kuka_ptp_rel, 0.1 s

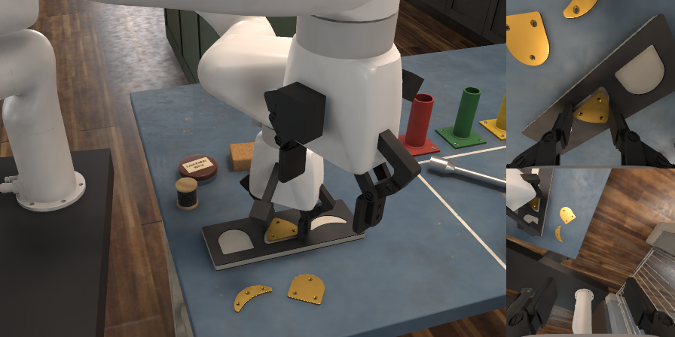R joints 58 -15 -29 114 -7 79 1, 435 -158 268, 0 0 -100, 51 -86 0, 89. L joints 53 12 -20 127 6 42 -95, 454 72 35, 0 0 -100, -83 56 0, 51. Camera 295 -551 584, 14 80 -58, 99 -17 1

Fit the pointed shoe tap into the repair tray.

L: PTP_REL {A1 0.00, A2 -0.06, A3 -0.01, A4 -0.02, A5 -0.04, A6 0.08, A7 0.02}
L: GRIP(48.3)
